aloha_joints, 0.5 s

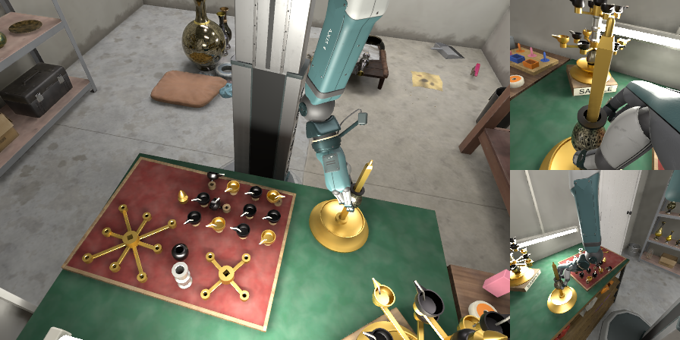R joints -43 90 98 -56 46, 394 358 132, -7 53 -85, 99 13 0, 25, tips 14 19 124, 15 73 125, 6 45 63. Torso joints 970. Base. Camera 844 251 700, -61 -19 -77, -33 94 3
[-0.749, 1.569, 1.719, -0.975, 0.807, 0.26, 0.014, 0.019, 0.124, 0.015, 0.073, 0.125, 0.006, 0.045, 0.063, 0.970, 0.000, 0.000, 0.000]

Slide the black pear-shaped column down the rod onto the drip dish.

[-0.748, 1.753, 1.503, -0.944, 0.807, 0.10, 0.017, 0.043, 0.119, 0.018, 0.051, 0.119, 0.006, 0.045, 0.063, 0.970, 0.000, 0.000, 0.000]
